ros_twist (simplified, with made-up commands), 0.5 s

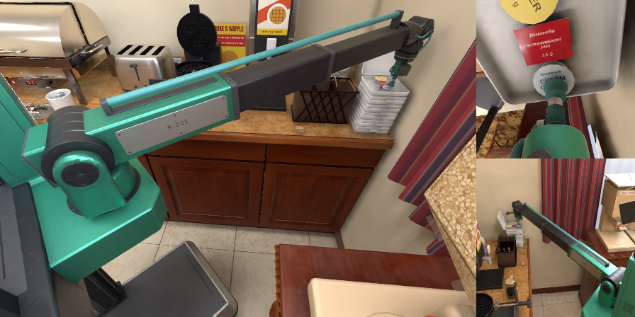R 1046 -214 1075, 0 0 -100, 73 -69 0, 40. Camera 65 -479 1474, 47 56 -68, 77 -64 0

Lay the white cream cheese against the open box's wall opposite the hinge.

twist: {linear: {x: -0.059, y: 0.001, z: 0.100}, angular: {x: -0.11, y: -0.51, z: 0.00}}
gripper: {position: 0.040}
